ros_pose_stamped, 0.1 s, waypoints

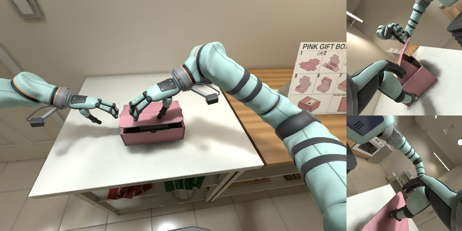R 426 13 1046, -5 42 -90, -30 86 42, 57, tips 13 4 105, 18 74 105, 3 74 105. L 510 159 961, 1 -39 -92, -1 92 -39, 54, tips 13 -6 105, 18 -73 106, 3 -73 105. Base. Head -8 38. Camera 170 -11 1324, 66 -11 -74, -14 -99 3
right_pose: {position: {x: 0.4263, y: 0.0130, z: 1.0456}, orientation: {x: -0.153, y: 0.964, z: 0.218, w: 0.010}}
right_gripper: {position: 0.0573}
right_thumb: {thumb_x: 0.0127, thumb_y: 0.0041, thumb_z: 0.1046}
right_index: {index_x: 0.0180, index_y: 0.0740, index_z: 0.1052}
right_middle: {middle_x: 0.0033, middle_y: 0.0740, middle_z: 0.1053}
left_pose: {position: {x: 0.5096, y: 0.1590, z: 0.9614}, orientation: {x: -0.008, y: 0.980, z: -0.199, w: 0.004}}
left_gripper: {position: 0.0537}
left_thumb: {thumb_x: 0.0126, thumb_y: -0.0064, thumb_z: 0.1045}
left_index: {index_x: 0.0177, index_y: -0.0729, index_z: 0.1056}
left_middle: {middle_x: 0.0032, middle_y: -0.0725, middle_z: 0.1052}
base: {forward: 0.0000, left: 0.0000, turn_left: 0.000}
head: {pan: -0.140, tilt: 0.657}

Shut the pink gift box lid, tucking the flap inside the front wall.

right_pose: {position: {x: 0.4399, y: -0.0232, z: 1.0591}, orientation: {x: -0.146, y: 0.965, z: 0.219, w: 0.012}}
right_gripper: {position: 0.0575}
right_thumb: {thumb_x: 0.0127, thumb_y: 0.0044, thumb_z: 0.1046}
right_index: {index_x: 0.0179, index_y: 0.0734, index_z: 0.1051}
right_middle: {middle_x: 0.0034, middle_y: 0.0736, middle_z: 0.1054}
left_pose: {position: {x: 0.4979, y: 0.1640, z: 0.9481}, orientation: {x: 0.008, y: 0.972, z: -0.228, w: 0.058}}
left_gripper: {position: 0.0541}
left_thumb: {thumb_x: 0.0126, thumb_y: -0.0059, thumb_z: 0.1044}
left_index: {index_x: 0.0177, index_y: -0.0727, index_z: 0.1056}
left_middle: {middle_x: 0.0033, middle_y: -0.0731, middle_z: 0.1052}
base: {forward: 0.0006, left: -0.0008, turn_left: 0.000}
head: {pan: -0.146, tilt: 0.644}
